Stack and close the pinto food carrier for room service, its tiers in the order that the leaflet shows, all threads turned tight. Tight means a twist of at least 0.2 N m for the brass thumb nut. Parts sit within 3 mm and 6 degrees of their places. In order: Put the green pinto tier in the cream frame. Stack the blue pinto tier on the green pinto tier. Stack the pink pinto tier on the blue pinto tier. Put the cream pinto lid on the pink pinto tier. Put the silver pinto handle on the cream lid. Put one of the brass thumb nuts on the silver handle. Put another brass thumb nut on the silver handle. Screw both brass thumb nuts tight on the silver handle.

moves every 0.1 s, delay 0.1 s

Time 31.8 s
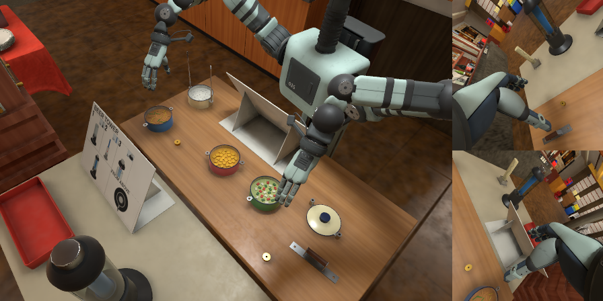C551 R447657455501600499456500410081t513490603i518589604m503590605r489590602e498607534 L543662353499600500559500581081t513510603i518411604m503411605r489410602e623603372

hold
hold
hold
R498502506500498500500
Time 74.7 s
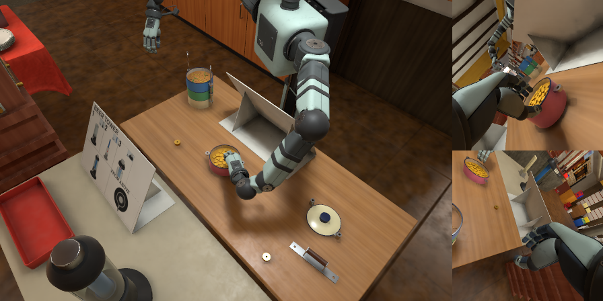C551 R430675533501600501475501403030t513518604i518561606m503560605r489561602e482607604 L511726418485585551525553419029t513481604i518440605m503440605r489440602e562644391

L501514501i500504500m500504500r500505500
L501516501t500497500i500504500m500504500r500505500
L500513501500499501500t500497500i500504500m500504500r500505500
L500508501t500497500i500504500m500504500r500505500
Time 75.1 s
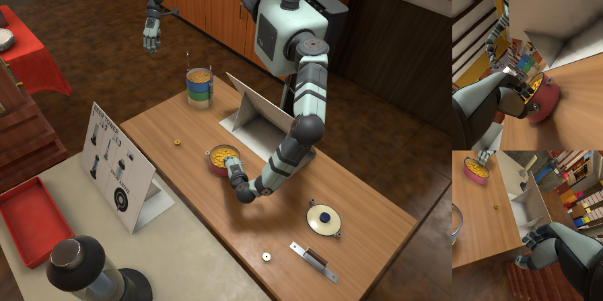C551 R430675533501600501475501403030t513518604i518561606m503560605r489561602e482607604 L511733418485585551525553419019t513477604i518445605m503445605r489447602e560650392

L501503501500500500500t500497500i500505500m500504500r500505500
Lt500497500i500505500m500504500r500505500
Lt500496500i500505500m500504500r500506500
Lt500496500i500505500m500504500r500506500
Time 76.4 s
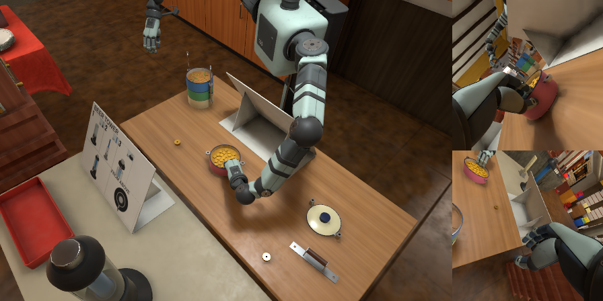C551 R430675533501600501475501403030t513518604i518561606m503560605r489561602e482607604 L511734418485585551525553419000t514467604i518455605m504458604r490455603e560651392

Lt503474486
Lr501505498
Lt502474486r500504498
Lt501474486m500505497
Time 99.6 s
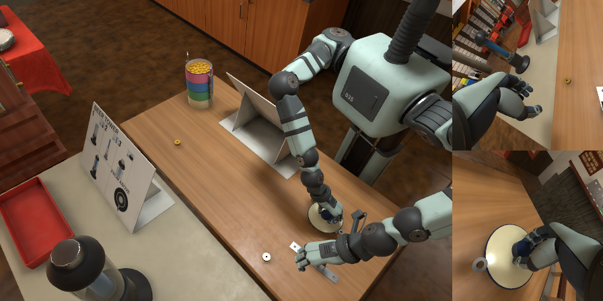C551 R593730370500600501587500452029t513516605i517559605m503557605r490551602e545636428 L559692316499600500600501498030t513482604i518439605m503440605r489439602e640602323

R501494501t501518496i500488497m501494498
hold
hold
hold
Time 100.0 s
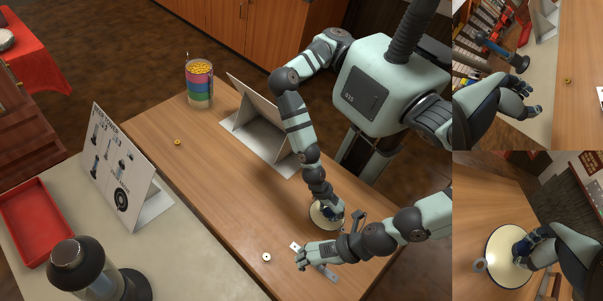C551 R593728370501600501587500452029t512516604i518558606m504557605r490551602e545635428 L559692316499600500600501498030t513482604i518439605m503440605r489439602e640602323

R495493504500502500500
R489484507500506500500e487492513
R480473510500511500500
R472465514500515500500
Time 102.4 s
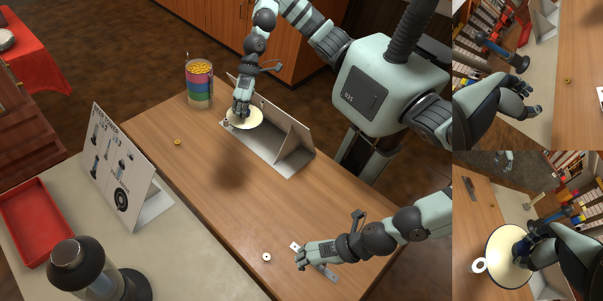C551 R515663429501600500459500409029t513516605i518558606m503557605r490551602e541603518 L558692316499600500600501498030t513482604i518439605m503440605r489439602e640602323

R468499545500518501500
R468499544500518501500
R468499543501517500500
R468499544501518500500
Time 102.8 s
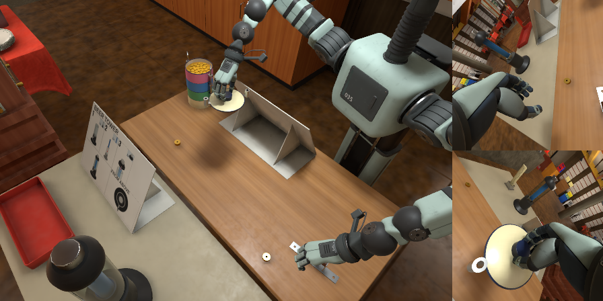C551 R500663449501600500436500424029t513516605i518558606m503557605r490551602e545610529 L558692316499600500600501498030t513482604i518439605m503440605r489439602e641602323

R470499545500518500500
R472500546500518500500
R474501548501519501500
R477501548501519501500
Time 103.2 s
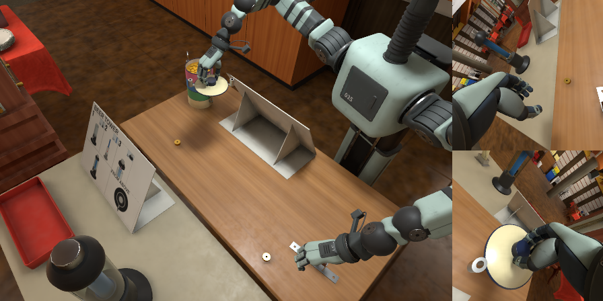C551 R487664470500600500417500445029t513516605i518558606m503557605r490551602e549616535 L558692316499600500600501498030t513482604i518439605m503440605r489439602e640602323

R481502549500518500500
R484503550500518500500
R487504551501518500500
R490505553501518500500
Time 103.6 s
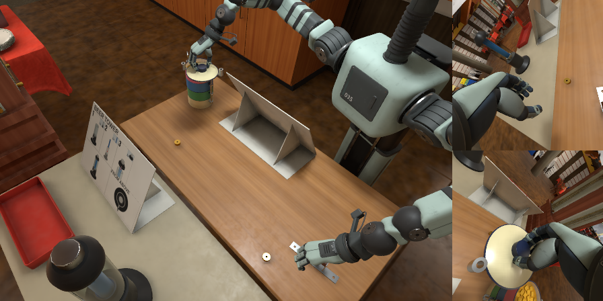C551 R479665492501600500405500470029t513516605i518558606m503557605r490551602e552624540 L558692316499600500600501498030t513482604i518439605m503440605r489439602e640602323

R493506553500518501500
R494506553500518501500
R494506554501518500500
R494506552501517500500
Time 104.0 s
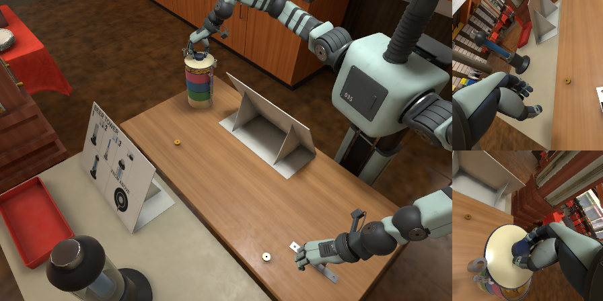C551 R476669516500600500400500497029t513516605i518558606m503557605r490551602e556634544 L558692316499600500600501498030t513482604i518439605m503440605r489439602e640602323

R495508545501515500500e503510502
R497510535501512500500e504505503 Le497499500
R499511520501507501500e503504503
R500511507501503501500e503505502
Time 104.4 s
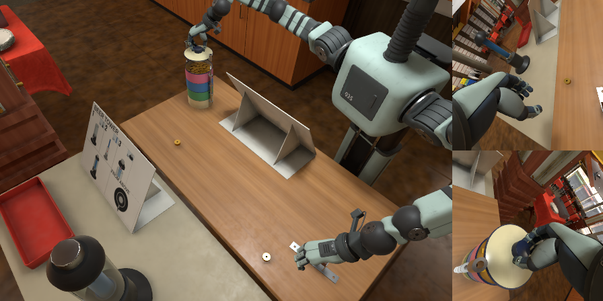C551 R474674531501600500401501515029t513516605i518558606m503557605r490551602e558638545 L558692316499600500600501498030t513482604i518439605m503440605r489439602e640602323

R501504500
R501500499
hold
hold
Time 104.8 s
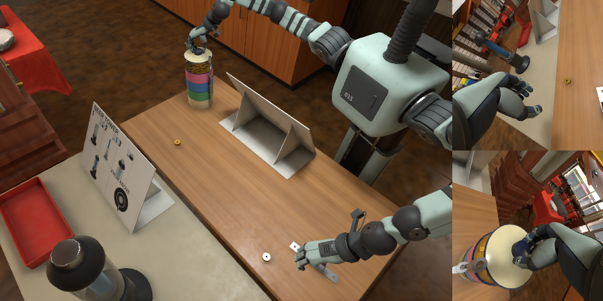C551 R474676531500600500401500515029t513516605i518558606m503557605r490551602e558639546 L558692316499600500600501498030t513482604i518439605m503440605r489439602e640602324

hold
hold
R502498499
R503498498
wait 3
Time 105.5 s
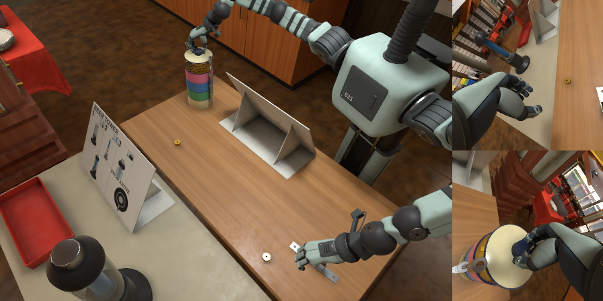C551 R474676531500600501401500515029t513516605i518558606m503557605r490551602e558639546 L558692316499600500600501498030t513482604i518439605m503440605r489439602e640602324

R502500499
R502503498
R501505498
R501505498
R502505499
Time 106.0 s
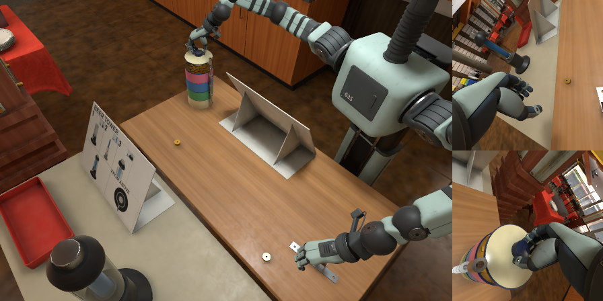C551 R474678530500600500401500515029t513516605i518558606m503557605r490551602e558640546 L558692316499600500600501498030t513482604i518439605m503440605r489439602e640602324

R502504499
R501503499
R501503500
hold
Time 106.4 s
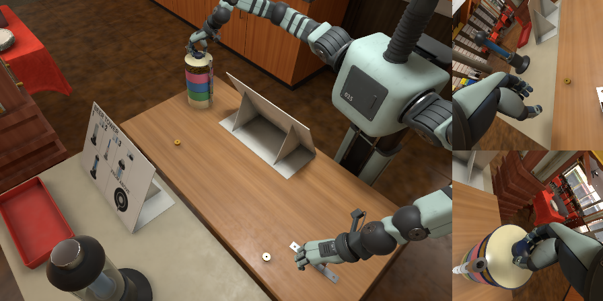C551 R474680530500600501401500515029t513516605i518558606m503557605r490551602e559641546 L558692316499600500600501498030t513482604i518439605m503440605r489439602e640602324

hold
hold
R502503499
R502509499
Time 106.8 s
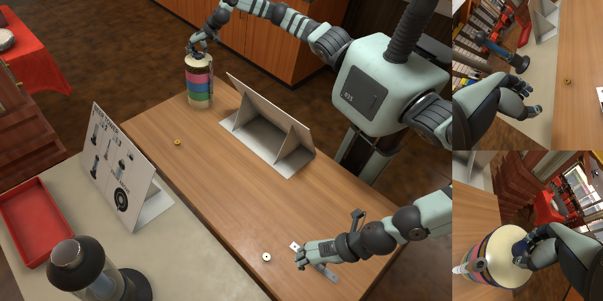C551 R474681530500600500401500515029t513516605i518558606m503557605r490551602e559641546 L558692316499600500600501498030t513482604i518439605m503440605r489439602e640602324

R502513500
R501514500
R501511500
R502507500
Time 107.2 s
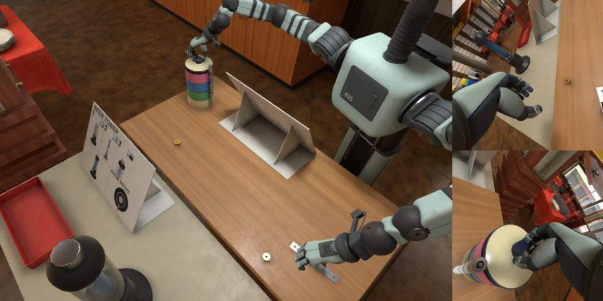C551 R474687530500600500401500515029t513516605i518558606m503557605r490551602e560644547 L558692316499600500600501498030t513482604i518439605m503440605r489439602e640602324

hold
hold
R501499499t501514497i499492498m500495498 L503502501500498499500t500502500i500499500m500498500r500498500
Rt500505499i500497499m500498499 L505506503500495498500t500505500i500495500m500494500r500495500
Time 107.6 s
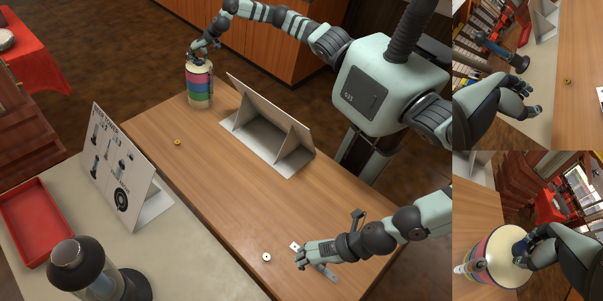C551 R474688530500600500401500515029t513516605i518559606m503557605r490551602e561644547 L559692316500600500600500499031t513483604i518439605m503439605r489438602e640601324

Rt500499500i500501500m500501500 L508510506500490497500t500507500i500493500m500492500r500493500
Rr500501500 L511514509500486496500
Ri500501500m500501500r500502500 L512516510501484496500
Rt500499500i500501500m500501500 L512516510501484495500
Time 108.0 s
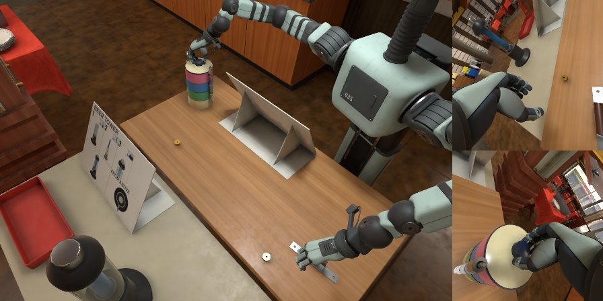C551 R474688530500600500401500515032t513514605i518560606m503558605r490552602e560644547 L562697319504600501599496515044t513489604i518432606m503432605r489432602e638601324

Rt500497500i500503500m500503500r500504500 L512517510502484495500
R501497500t500494500i500507500m500508500r500508500 L512518510502484495500
R502491499t500492500i500509500m500511500r500511500 L513518509502483495500
R502485495500498500500t500491500i500510500m500512500r500515500 L513517509502483495500
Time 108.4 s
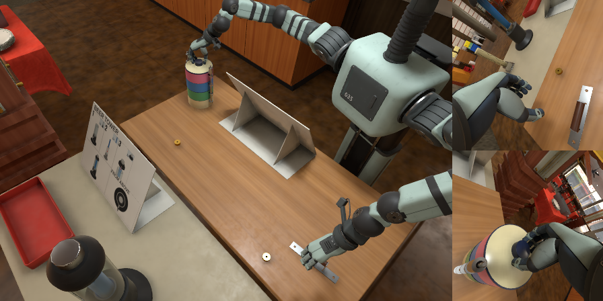C551 R474687530500600500401500515041t512510605i518565606m503564605r489558602e560644547 L567705324512599505591487539045t513489604i518432605m503431605r489431602e631601325

R501486478500494500500t500495500 L513517509503484496500
R499490460500490500500t500499500r500510500 L513517510503484496500
R499495450500487500500 L513518509503484496500
R498498446500486500500 L512519508503484496500
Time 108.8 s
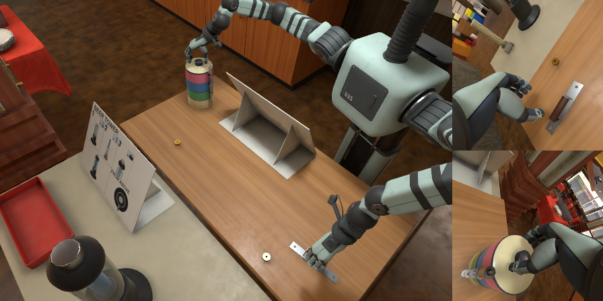C551 R473683518500600501400500504056t512505605i518573606m503573605r489572603e556637544 L573713329516598512578480560045t513489604i518432605m503431605r489431602e623603327

R499499447500486500500 L510520507503487497500e485514499
R499498447500486500500 L508522505502491498500
R499498448500486500500 L505518503501496499500
R499498446500486501500 L502513501
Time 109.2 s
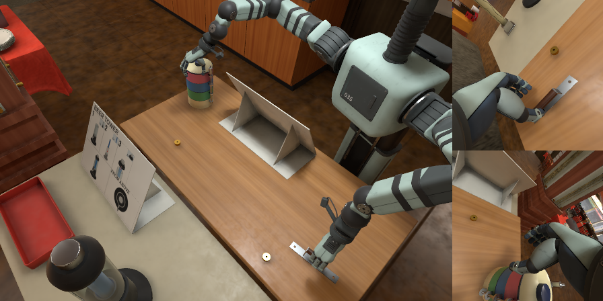C551 R472683494500600501402501483056t512505605i518573606m503573605r489574603e548626537 L577722332518597519565474571045t513489604i518432605m503431605r489431602e617609326

R499499447500486501500
R499500447499486500500
R499501448499486500500e479488470
R499503448500486500500e479491467 L501500500
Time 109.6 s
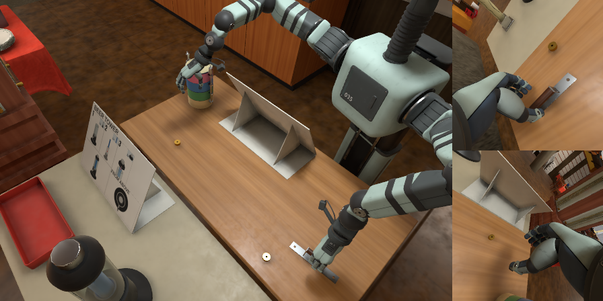C551 R471683471500600501408501462056t512505605i518573606m503573605r489574603e539618526 L577724332518597519565474571045t513489604i518432605m503431605r489431602e617610326

R499507449500486500500e480494466 L501500500
R499510448499486501500
R499514449499486501500
R499517451500485500500
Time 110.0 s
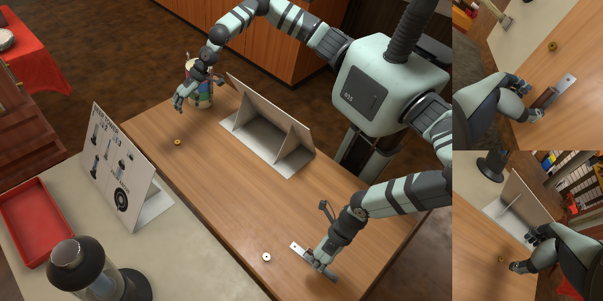C551 R469687448500600501418500443056t512505605i518573606m503573605r489574603e531616510 L577725332517597519565474571045t513489604i518432605m503431605r489431602e617611326

R499521454500486500500
R499525455500486501500
R499527456500486501500
R499527458499487500500
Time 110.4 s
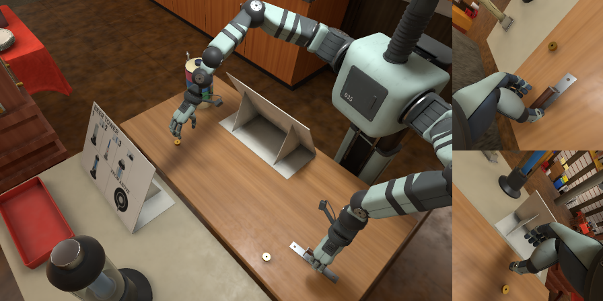C551 R468698427500600502433501426056t512505605i518573606m503573605r489574603e525621492 L577725331517597519565474571045t513489604i518432605m503431605r489431602e617610326

R500525462499488500500
R500520469500490501500
R500514479500493501500
R501508489499497500500
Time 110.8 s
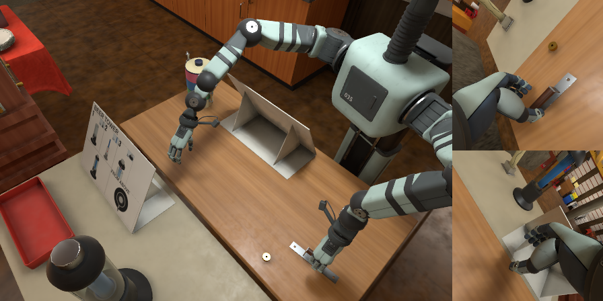C551 R467708411499600502446501416056t512505605i518573606m503573605r489574603e523628478 L577725331517597519565474571045t513489604i518432605m503431605r489431602e617610326

R501503496499499500500
hold
hold
hold
